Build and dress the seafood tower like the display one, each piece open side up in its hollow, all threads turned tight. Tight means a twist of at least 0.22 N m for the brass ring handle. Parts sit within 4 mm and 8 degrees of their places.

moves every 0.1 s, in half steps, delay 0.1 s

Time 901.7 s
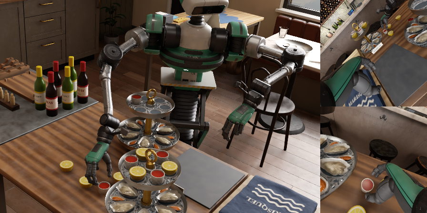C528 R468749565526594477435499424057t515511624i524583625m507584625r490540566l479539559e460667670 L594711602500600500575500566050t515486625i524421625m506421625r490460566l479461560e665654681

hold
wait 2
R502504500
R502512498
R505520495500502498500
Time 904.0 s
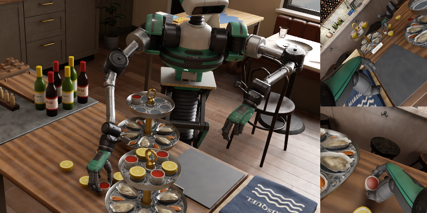C528 R470757563526594476434500425042t515517624i524574625m507574626r490540566l479539559e467674668 L594711602500600500575500566050t515486625i524421625m506421625r490460566l479461560e665654681

Rt501509499i499497499m500498499r500500498l500500498
Rt501514498i500495499m500497499r500500497
Rt500512498i500495499l501500497
Ri500493499m500494498r500500497
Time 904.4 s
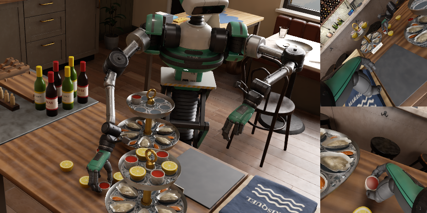C528 R470758563526594476434500425040t515520624i524574625m507575625r490540563l479539557e467674668 L594711602500600500575500566050t515486625i524421625m506421625r490460566l479461560e665654681

Rr500500497l501501498
Rt501511498l500500498
Rr500500497l500500498
R502486500
R504466503500502500500r500501497l500501498
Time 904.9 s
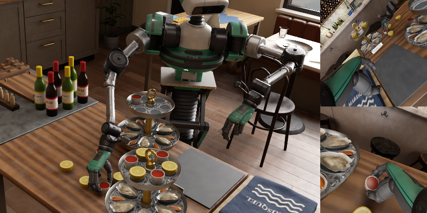C528 R470757563526594477434500425039t515519624i524574625m507574625r490540559l479540554e467673668 L594711602500600500575500566050t515486625i524421625m506421625r490460566l479461560e665654681

R512444512500512500500e471450505
R527426528500528500500
R543416541500544500500i499494499r500501498l500501498
R550414548500552500500
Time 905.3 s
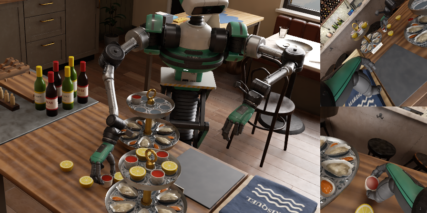C528 R474745566523593473424500435039t515519624i524574625m507574625r490541558l478541552e460661670 L594711602500600500575500566050t515486625i524421625m506421625r490460566l479461560e665654681

R553416551502554500500
R555418551502556498500m499495499r500502499
R558418550500556498500
R558418550502556498500
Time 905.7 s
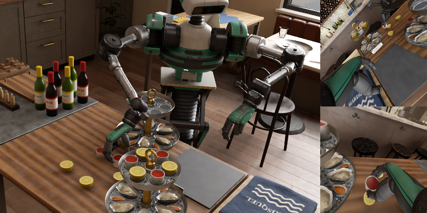C528 R486725578510593465403501475039t515519624i524574625m506574625r490543556l478541551e462653668 L594711602500600500575500566050t515486625i524421625m506421625r490460566l479461560e665654681

R559420554502554498500
R560424556502548500500
R562432561502536500500e533468486
R563440567502526498500
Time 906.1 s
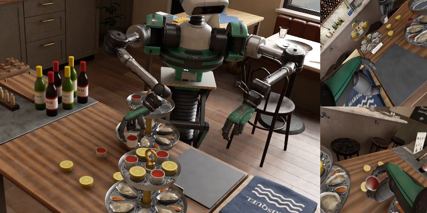C528 R497711588499593464400502506039t515519624i524574625m506574625r490543556l478541551e468647665 L594711602500600500575500566050t515486625i524421625m506421625r490460566l479461560e665654681

R564446571500514498500e515462497
R565456576500502498500e515444505
R564462579502494498500e517434509
R563466583504490499500e516440511
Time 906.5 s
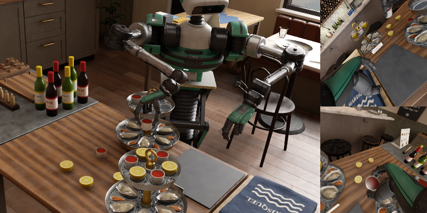C528 R510701604498593463401503513039t515519624i524574625m506574625r490543556l478541551e471636666 L594711602500600500575500566050t515486625i524421625m506421625r490460566l479461560e665655681

R561464585504492501500e524436513
R554468590e528438513
R547468593504506499500e533438517
R541468595505514497500e537436521
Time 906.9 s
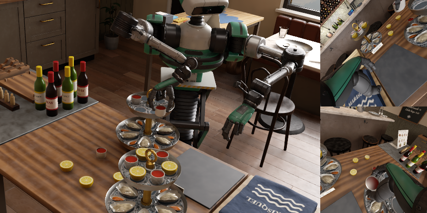C528 R523694622499593464400503509039t515519624i524574625m506574625r490543556l478541551e477623669 L594711602500600500575500566050t515486625i524421625m506421625r490460566l479461560e665654681

R534470600504522499500e538438524
R525470603504528499500e537440528
R513478604504530501500e524454525
R494490605504528501500e506472522
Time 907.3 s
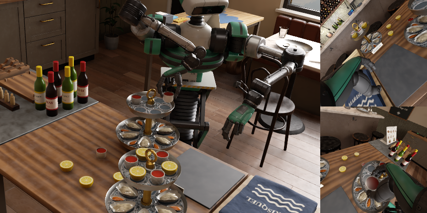C528 R529687646494594466404504528039t515519624i524574625m506574625r490543556l478541551e484611674 L594711602500600500575500566050t515486625i524421625m506421625r490460566l479461560e665654681

R476508595504520503500
R458530580501512504500
R459544555
R476546528500502502500
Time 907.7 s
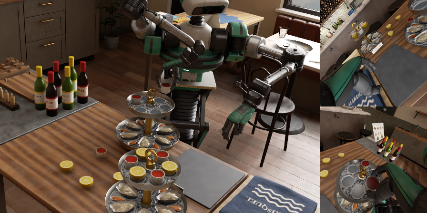C528 R523692662488594467407501537039t515519624i524574625m506574625r490543556l478541551e481610676 L594711602500600500575500566050t515486625i524421625m506421625r490460566l479461560e665654681

R492534511
R502516502
hold
hold
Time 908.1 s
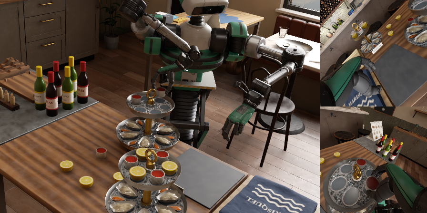C528 R521698663487594467407501538039t515519624i524574625m506574625r490543556l478541551e482611675 L594711602500600500575500566050t515486625i524421625m506421625r490460566l479461560e665654681

R498498502
hold
hold
hold
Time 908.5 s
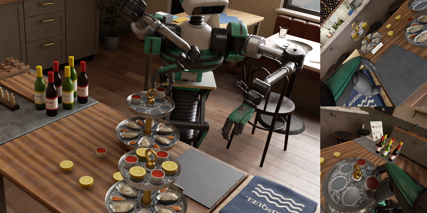C528 R521697664488594467407501538039t515519624i524574625m506574625r490543556l478541551e482611675 L594711602500600500575500566050t515486625i524421625m506421625r490460566l479461560e665654681

R500504500
R500510500502500500500
R498516502
R498518502
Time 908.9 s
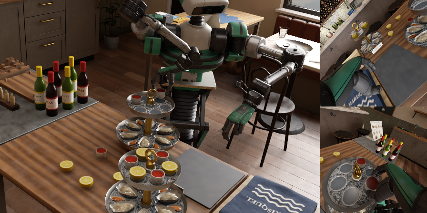C528 R521700664487594468407500538039t515519624i524574625m506574625r490543556l478541551e482612674 L594711602500600500575500566050t515486625i524421625m506421625r490460566l479461560e665654681

R500520500
R500518500
R500514500
R500508502
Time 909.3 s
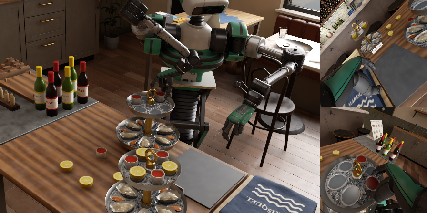C528 R521704664487594468407500538039t515519624i524574625m506574625r490543556l478541551e483614672 L594711602500600500575500566050t515486625i524421625m506421625r490460566l479461560e665654681

R500504502
hold
hold
Rt501509498i499495499m501496499
R500498500t500503500i500498500m500499500
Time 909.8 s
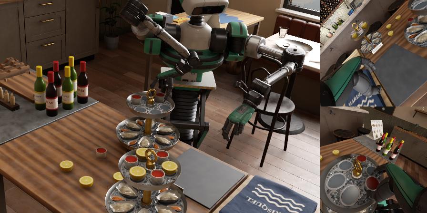C528 R520704664487594468407500538041t515518624i524574625m506574625r490543556l478541551e483614672 L594711602500600500575500566050t515486625i524421625m506421625r490460566l479461560e665654681

Rt500499500i500501500m500501500
Rt500499500m499501500
R500498500t500499500i500502500m500502500
R500496500t500498500i500503500m500503500
R500488500t500496500i500504500m500504500r500499501l500499501
R500480500i500504500m500504500r500499502
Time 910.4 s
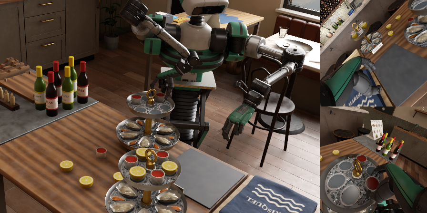C528 R521703664487594468407500538046t515516624i524577625m506577625r490543556l478541551e483614672 L594711602500600500575500566050t515486625i524421625m506421625r490460566l479461560e665654681

R500474500r500498506l500499504e493484513
R500470500r500499504e493480517
R500472500r500497504l501499506e491486515
R500478500r500498503
